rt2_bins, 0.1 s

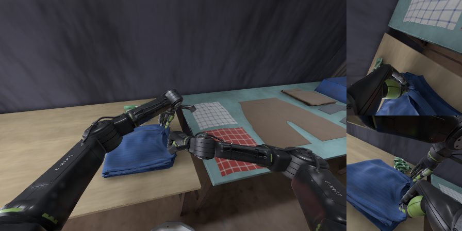R 431 17 895, 6 37 -93, 93 32 19, 0, tips 13 36 125, 17 51 126, 2 51 127, -13 50 122, -28 51 110. L 582 38 890, -27 28 -92, -96 0 28, 0, tips 14 -42 125, 22 -54 126, 4 -53 126, -13 -49 122, -28 -51 110. Base. Head 0 40. Camera 109 -1 1370, 76 0 -65, 0 -100 0

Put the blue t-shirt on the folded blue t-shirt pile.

0 128 128 128 128 128 128 193 128 119 130 128 134 128 128 134 128 128 132 128 128 132 128 128 128 128 128 128 128 194 128 138 129 128 122 128 128 125 128 128 124 128 129 124 127 128 128 128 128 128
